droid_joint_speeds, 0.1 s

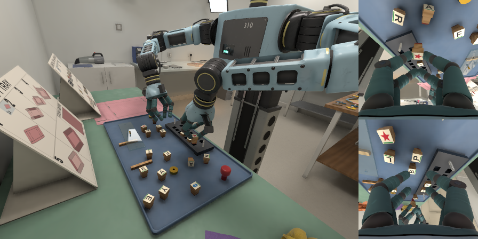R joints 74 47 -94 109 -87 61 42, 401 -76 87, -11 40 -91, -96 -27 0, 29, tips 19 -23 131, 19 23 131, -19 23 131, -19 -22 131. L joints 78 53 -98 118 -88 62 40, 369 96 99, -13 -37 -92, 94 -34 1, 14, tips 18 14 130, 19 -16 131, -19 -6 127, -19 5 127. Torso joints 727. Base. Camera 671 471 374, -49 -75 -44, -85 52 6

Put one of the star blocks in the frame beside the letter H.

[-0.08, 0.03, -0.07, -0.04, -0.09, -0.22, 0.02, 0.74, 0.000, 0.000, 0.000, 0.000, 0.000, 0.000, 0.000, 0.000, 0.000, 0.000, 0.000, 0.000, -0.14, -0.13, -0.16, 0.05, -0.58, -0.19, 0.76, 1.00, 0.000, 0.000, 0.000, 0.000, 0.000, 0.000, 0.000, 0.000, 0.000, 0.000, 0.000, 0.000, -0.002, 0.000, 0.000, 0.00]
